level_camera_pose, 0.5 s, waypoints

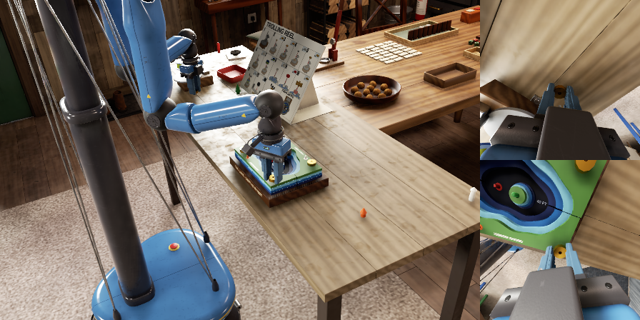R 31 746 1057, 0 100 1, 82 0 -57, 25. L -257 796 1799, 1 100 1, -57 1 -82, 23. Base. Camera 830, -4 54 84, 100 8 0
R508687514500600501582500443025 L436699700501600501443501418023 B500500500

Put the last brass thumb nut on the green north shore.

R508687514500600501582500443000 L461691663500600501492501400000
